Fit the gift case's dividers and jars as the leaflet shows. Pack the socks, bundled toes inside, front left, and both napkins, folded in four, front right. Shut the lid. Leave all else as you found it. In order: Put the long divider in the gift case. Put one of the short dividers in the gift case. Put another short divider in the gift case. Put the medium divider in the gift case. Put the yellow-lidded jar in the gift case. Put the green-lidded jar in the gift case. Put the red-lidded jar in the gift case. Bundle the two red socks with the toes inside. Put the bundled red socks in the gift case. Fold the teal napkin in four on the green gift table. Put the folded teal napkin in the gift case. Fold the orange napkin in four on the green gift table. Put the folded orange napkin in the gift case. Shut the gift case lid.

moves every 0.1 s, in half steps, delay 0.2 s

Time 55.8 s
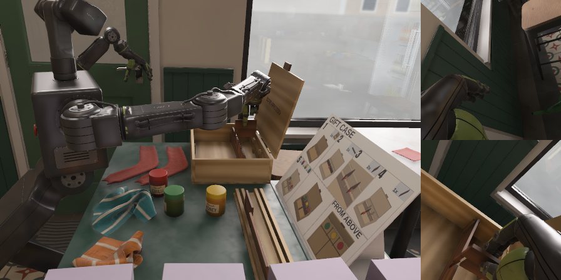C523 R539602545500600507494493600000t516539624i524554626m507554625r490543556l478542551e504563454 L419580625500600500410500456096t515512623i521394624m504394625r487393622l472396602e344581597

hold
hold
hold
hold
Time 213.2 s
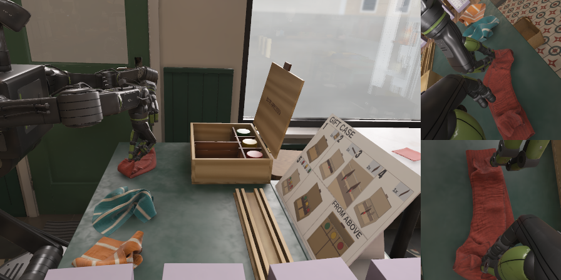C523 R438622501465583457552555565000t514541625i517550625m506551626r490543556l478542551e426557433 L440614544500600500487500599062t515492625i524414625m506414625r490460566l479461560e386582617

R506518506487500508500
R502516504490500508500
R500512500491500506500
R498506499495500504500
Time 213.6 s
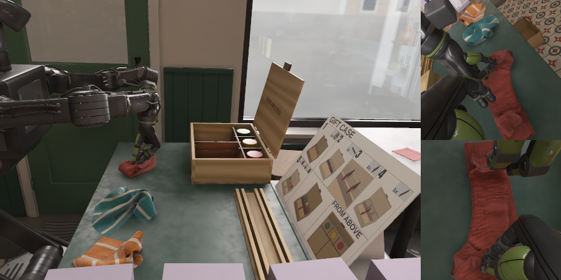C523 R440627504458574448546567558000t514541625i517550625m506551626r490543556l478542551e427561442 L440614544500600500487500599062t515492625i524414625m506414625r490460566l479461560e386582617

hold
hold
hold
hold
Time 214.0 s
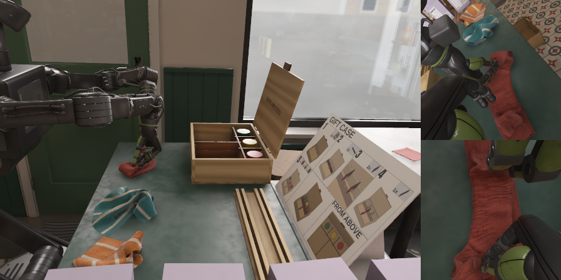C523 R440629504455570445544571555000t514541625i517550625m506551626r490543556l478542551e427563446 L440614544500600500487500599062t515492625i524414625m506414625r490460566l479461560e386582617

hold
R499498497
hold
R499498497
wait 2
Rm498485491
Rt503521491i503491496m499493494r500499502l500499501
Rt502500498i505505500m500507498r500499503l500499503
Rt501485499i503517501m500513499r500498508l501497506
Rt500481499i502516501m500517500r500499505l501498507
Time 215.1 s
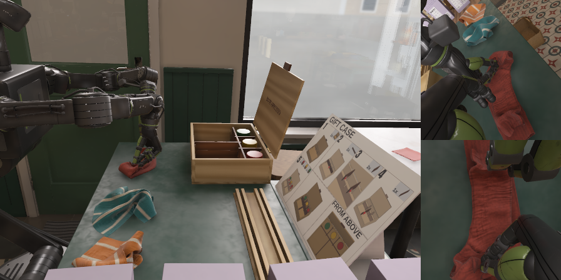C523 R440629504455571445544571555000t515542625i520550625m507553626r490542557l478541552e427563446 L440614544500600500487500599062t515492625i524414625m506414625r490460566l479461560e386582617

Rt500485500i502513500m500512501
Rr500500502
Rm500506501
Ri500502500r500500502
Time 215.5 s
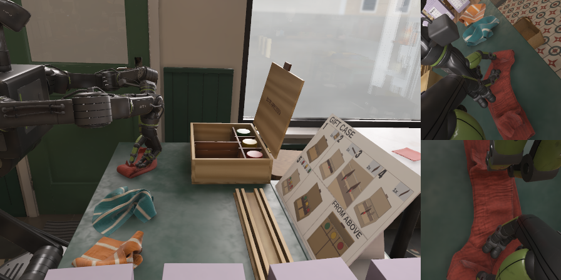C523 R440628504455571445544571555027t515525624i523567626m507566625r490541563l479539559e427563445 L440614544500600500487500599062t515492625i524414625m506414625r490460566l479461560e386582617

Ri500502500m499506501r500500502
hold
Rm500506501
R499498497m500506501
R499496497
R498496499m500506502
R500496500
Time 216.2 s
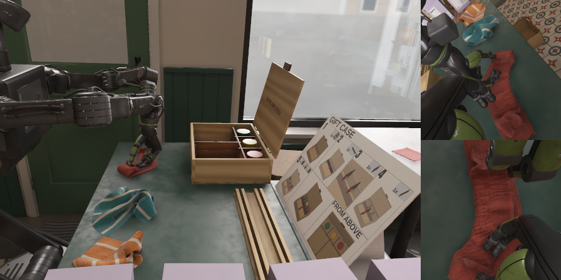C523 R440628504455571445544571555030t515524624i524569625m506568625r491541566l479539559e427562445 L440614544500600500487500599062t515492625i524414625m506414625r490460566l479461560e386582617

R502496501
R502494501501500498500
R499492502502500497500m501502500
R501488503505500496500i500499500
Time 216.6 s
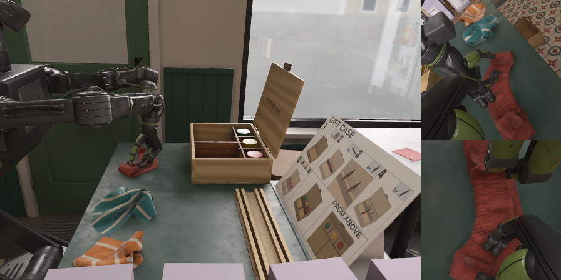C523 R441627504455571445544571555032t515524624i524570625m506572626r491541566l479539559e427562446 L440614544500600500487500599062t515492625i524414625m506414625r490460566l479461560e386582617

R502482504509500494500m500499500
R505480503510500492500m500497499e498480489
R505480503510500492500m500496499e498482489
R502480504510500492500
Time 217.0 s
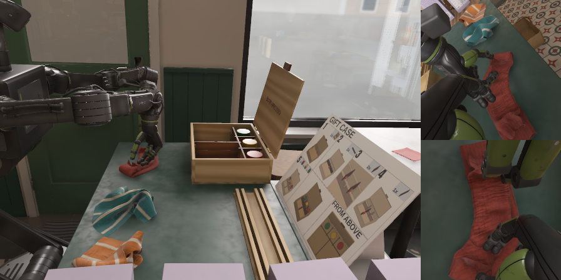C523 R441625505458574448546567558032t515524624i524569625m507573626r491541566l479539559e427561444 L440614544500600500487500599062t515492625i524414625m506414625r490460566l479461560e386582617

R499480502511500490500
R498482499511500490500
R498482496510500492500
R495484492510500492500
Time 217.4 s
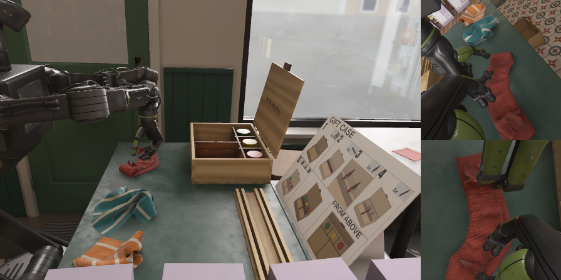C523 R442622507463580454550559563030t515524624i524569625m507570625r491541566l479539559e427557441 L440614544500600500487500599062t515492625i524414625m506414625r490460566l479461560e386582617

R494486491510500492500
R492488490513500492500
R492488490513500492500
R494486491510500492500
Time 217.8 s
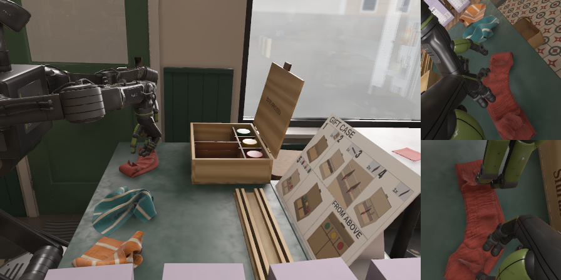C523 R442619506468586460554551567030t515524624i524569625m507569625r491541566l479539559e426555435 L440614544500600500487500599062t515492625i524414625m506414625r490460566l479461560e386582617

R493486493510500492500
R492488490510500492500
R492490487510500492500
R492492487511500490500
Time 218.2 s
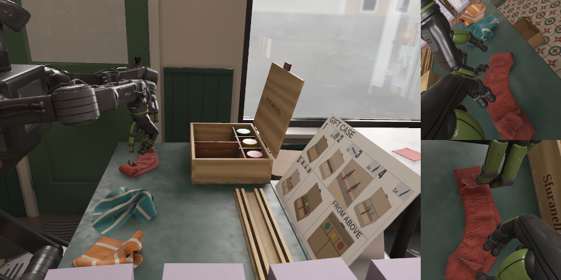C523 R441616505474591468556542571030t515524624i524569625m507569625r491541566l479539559e424554428 L440614544500600500487500599062t515492625i524414625m506414625r490460566l479461560e386582617

R490494486511500490500
R490496486510500492500
R490496486510500492500
R489498483510500492500
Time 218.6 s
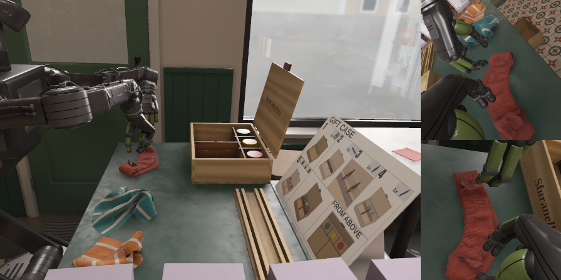C523 R440615503480595475559532574030t515524624i524569625m507569625r491541566l479539559e422554421 L440614544500600500487500599062t515492625i524414625m506414625r490460566l479461560e386582617

R489500483512500493500
R489500483512500493500
R488500482511500490500
R489500483511500490500e484498470
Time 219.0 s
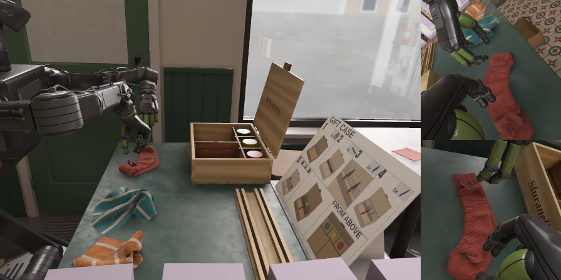C523 R438615500486597483560522577030t515524624i524569625m507569625r491541566l479539559e420555413 L440614544500600500487500599062t515492625i524414625m506414625r490460566l479461560e386582617

R489500483510500492500e484500470
R489498483510500492500e484508470
R488500485510500492500e485516469
R488500485510500492500e484512470
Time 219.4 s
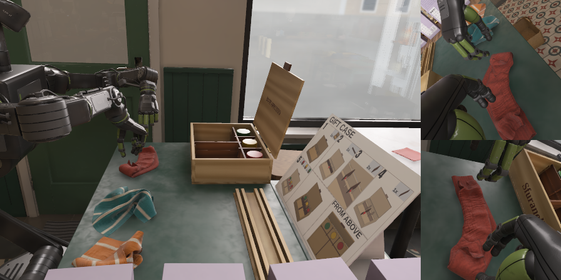C523 R436616497493599491562512578030t515524624i524569625m507569625r491541566l479539559e416556406 L440614544500600500487500599062t515492625i524414625m506414625r490460566l479461560e386582617

R489500483510500492500
R489502483510500492500
R490500486509500494500
R492500490506500494500
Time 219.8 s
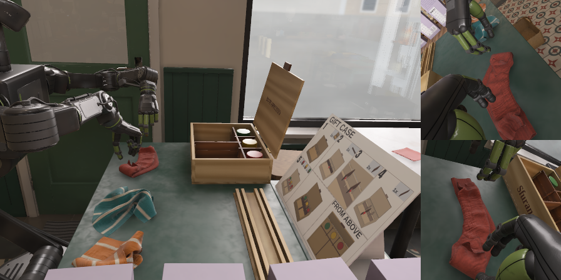C523 R434616494499600499562502579030t515524624i524569625m507569625r491541566l479539559e412559399 L440614544500600500487500599062t515492625i524414625m506414625r490460566l479461560e386582617

hold
R497498498501500498500
hold
hold
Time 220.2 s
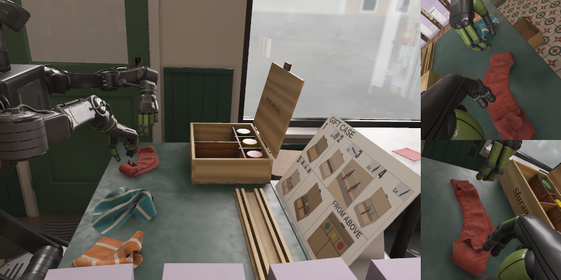C523 R433616492503600503562496578030t515524624i524569625m507569625r491541566l479539559e410561395 L440614544500600500487500599062t515492625i524414625m506414625r490460566l479461560e386582617

hold
R498502499t500502500i500499500m500499500 L498496506t500489500i500512500m500512500
R498504499t500508499i500496499m499496499r500500498l500501499 L496496514
R497510501t500503500i500499500m500498500r499500500l500501500 L495496526t500489500i500511500m500511500
R497514501t500499500i500501500m500500501l500500501 L494496534t500497500i500505500
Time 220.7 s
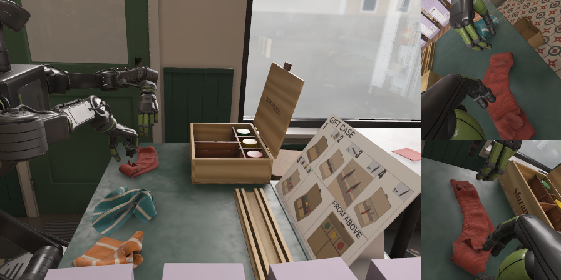C523 R433617492503600504562495578030t515524624i524569625m507569625r491541566l479539559e409561394 L440614545500600500487500599057t515489625i524417626m506417626r490460566l479461560e386582617

R497516501503500499500m500502501r500500501 L494494542t500497500
R498518499m500501500 L492494545t500498499i500502499m500502499
R498520499 L492494545t501491498i500505499m500505498r500500498l500500498
R498520499 L493494548t500499500i500499500m501500500r500500501l501500500
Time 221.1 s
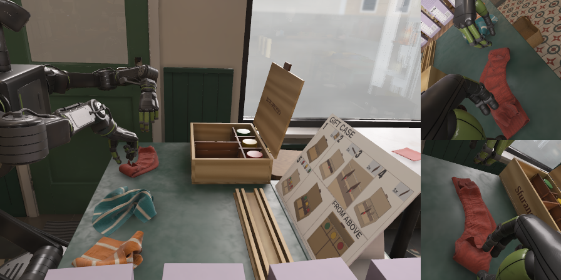C523 R433620492503600504562495578027t515526624i524568625m506568626r490540566l479539560e410563394 L439613552500600500487500599037t515480625i524428626m506428626r490460566l479461560e381582620

R498520499 L493494548502500501500i500498501m500498501r500500501l500500501e476486515
R498518499 L494494546l500500501
R497518501501500498500 L494494546
R497520501 L494494546
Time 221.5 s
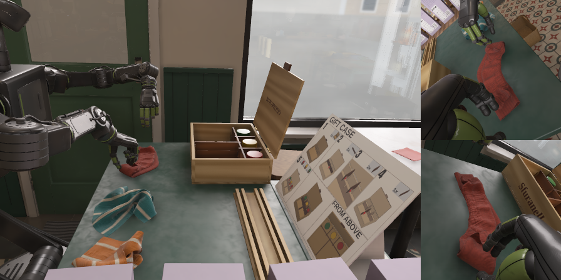C523 R433625492503600505562494578028t515526624i524568625m506568625r490541566l479539560e410567394 L438612563500600500487500599032t515476624i524429625m507429625r490460566l479461559e376580624

R498518499 L494494542
R498514499 L493494536
R498510499 L495496526
R498506499 L496496517
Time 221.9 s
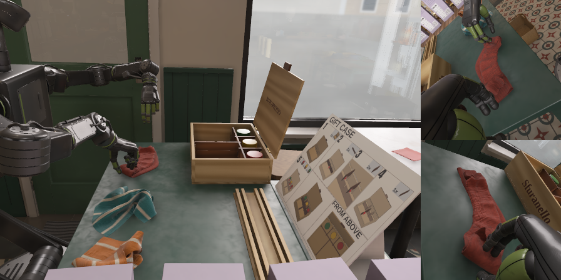C523 R433629492504600505562494578028t515526624i524568625m506568625r490541566l479539560e410570395 L437611573500600500487500599034t515477624i524428626m506428625r490460566l479461560e371579626

hold
R499500497 L497498501
hold
hold
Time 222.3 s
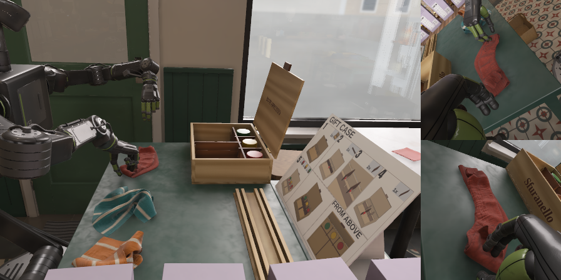C523 R433631493504600505562494578028t515526624i524568625m506568625r490541566l479539560e410571395 L437611577500600500487500599034t515477624i524428626m506428625r490460566l479461560e369578627

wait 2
R498500499
R498502499i500500501
R498502499
R498502499
R498502499
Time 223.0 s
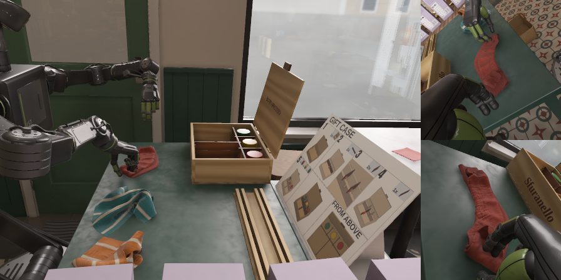C523 R433631493504600505562494578027t515526624i524568626m506568625r490541566l479539560e410571395 L436611578500600500487500599034t515477624i524428626m506428625r490460566l479461560e369578627

Ri500501500m500501501
R499502497
hold
R498502499
hold
Ri500502500
Rm500502501
Rt500504500i500496500m500496500
R500502500m500495500
R502502501i500495500m500495500
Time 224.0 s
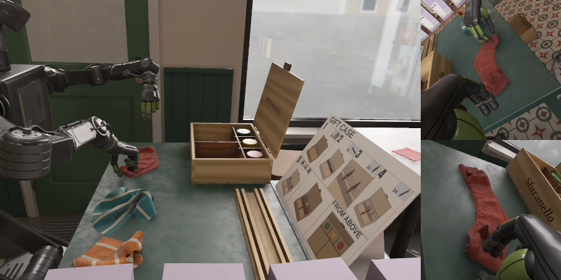C523 R433631493504600505562493578027t515526624i523568625m506567625r490541566l479539560e410571395 L437611577500600500487500599034t515477624i524428626m506428625r490460566l479461560e369578627

R500502500t500503500i500495500m500495500
R500502500t500503500i500495500m500495500
R502502501i500495500m500495500
R502502501t500503500i500494500m500495500
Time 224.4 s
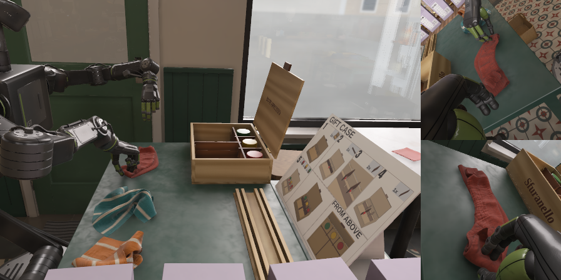C523 R434631493504600506562493578016t515531624i524562626m506561625r490541566l479539560e411571395 L437611578500600500487500599034t515477624i524428626m506428625r490460566l479461560e369578627

R500502500t500503500i500494500m500495500
R500502500t499503500i500494499m500495500
R502502501t499504500i500494499m500495500
R502502501t500504500i500494499m500495500
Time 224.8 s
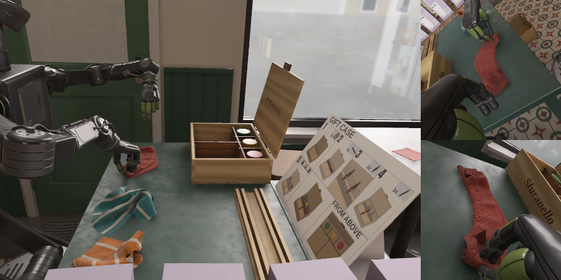C523 R434631494504600505562493578007t515534624i524555626m507555625r490541566l479539560e412571396 L436611578500600500487500599034t515477624i524428626m506428625r490460566l479461560e369578627

Rt500505500m500495500
Rt500506500i500496499m500495500
Rt500507500
Rt500504499i499499500m499498499
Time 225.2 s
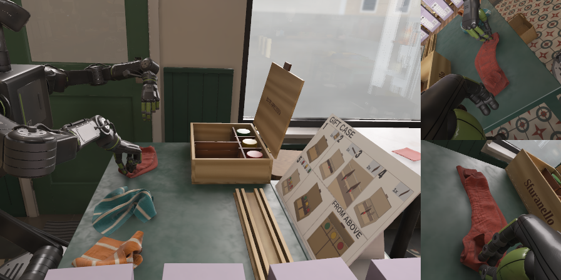C523 R435631495504600505562493578000t515535625i524550625m507550626r490541566l479539560e412571397 L436611578500600500487500599034t515477624i524428626m506428625r490460566l479461560e369578627

Rt501516494i498494498m499493496r500500499l500500499
R497504498t503526490i496489496m498488494r500500497l501500497
Rt504533485i495486493m498485491
Ri495486494m497485492r500500497l501501497
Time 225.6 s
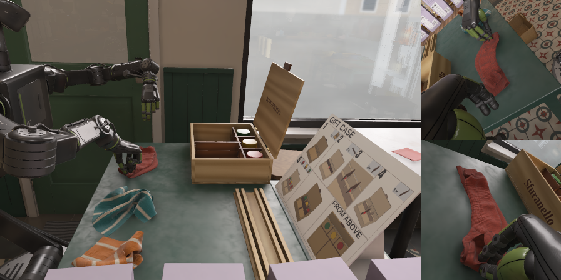C523 R435631495504600505562493578000t515537625i524549625m507549625r490541566l478539559e412571397 L436611578500600500487500599034t515477624i524428626m506428625r490460566l479461560e369578627

Rr500500497l501500497
Ri493489495r500500497l500500498
Rr500500497l500500498
Ri495488494r500500497l500500498
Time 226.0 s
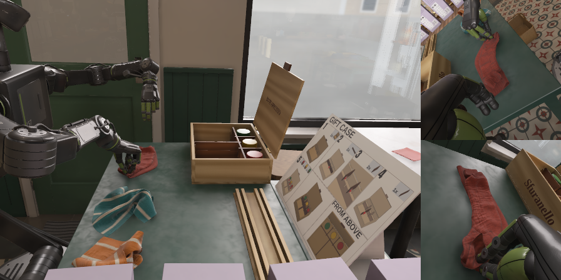C523 R435631495504600505562493578000t515538625i525546624m506547625r490540561l479539555e412571397 L436611578500600500487500599034t515477624i524428626m506428625r490460566l479461560e369578627

R499500497i499486493l500501498
R499496497i497486494r500501498l500501498
R498492499496496502500i494490495
R500484500492492505500r499501499l500501499
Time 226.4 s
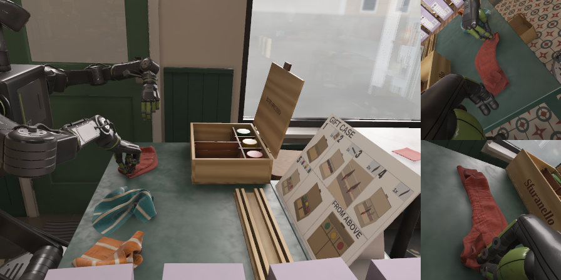C523 R435631495504600505562494578000t514538625i525546624m506547625r491540558l479540553e412571397 L437611578500600500487500599034t515477624i524428626m506428625r490460566l479461560e369578627

R502476504491490506500r499501499
R502472508491488506500l500501499
R503472514491488506500r500501499
R504472517490488508500r500501499
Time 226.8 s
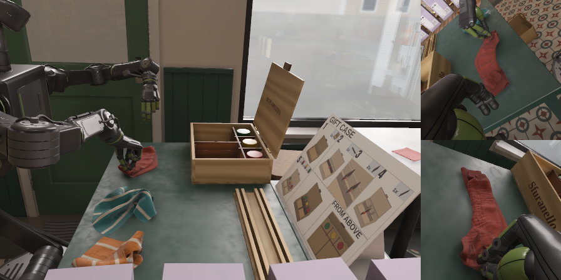C523 R435628495500600500557500582000t514538625i525545624m506547625r490542557l478541551e413567399 L437611577500600500487500599034t515477624i524428626m506428625r490460566l479461560e369578627

R505472518488488507500r500501499
R506474520488488507500
R506478523488486507500
R505482525490486505500
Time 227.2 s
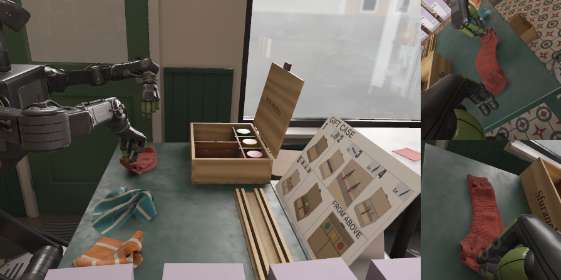C523 R436622499495599491549510587000t514538625i525545624m506547625r490543556l478542551e417561405 L437611578500600500487499599034t515477624i524428626m506428625r490460566l479461560e369578627

R507482526490488505500
R508484529488488504500
R508488532488486504500e517486554
R506490530488486504500e515486558
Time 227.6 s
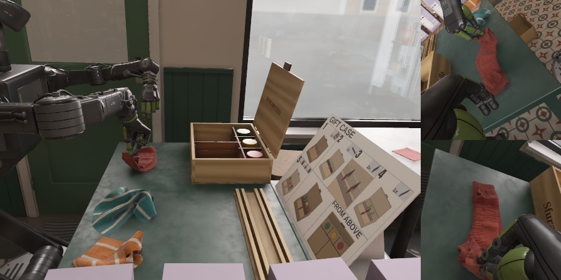C523 R438618505492598482540520590000t514538625i525545624m506547625r490543556l478542551e421558415 L437611578500600500487499599034t515477624i524428626m506428625r490460566l479461560e369578627

R505494525490490505500
R501496513
hold
R499498494501500498500
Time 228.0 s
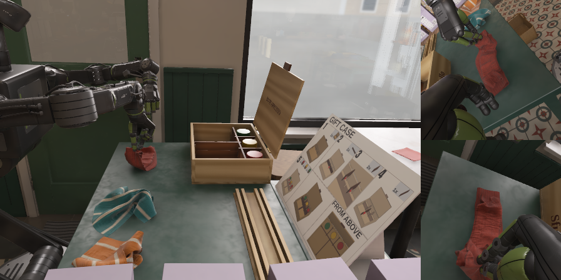C523 R439617511490596472531529591000t514538625i525545624m506547625r490543556l478542551e424555426 L437611578500600500487500599034t515477624i524428626m506428625r490460566l479461560e369578627

R499498497
hold
hold
hold
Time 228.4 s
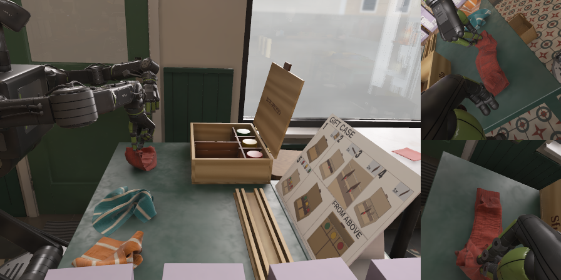C523 R439617511491596473531529591000t514538625i525545624m506547625r490543556l478542551e424555427 L436611577500600500487499599034t515477624i524428626m506428625r490460566l479461560e369578627

R502498511494494501500
R505500525488488504500
R507502533488488504500
R508504532488488504500
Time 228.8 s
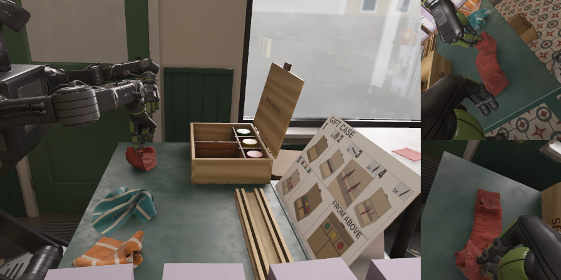C523 R440617513491595469528532591000t514538625i525545624m506547625r490543556l478542551e425555429 L436611577500600501487499599034t515477624i524428626m506428625r490460566l479461560e369578627

R506506528486486503500
R505508525487486501500
R505512525487488501500
R505514522487488501500
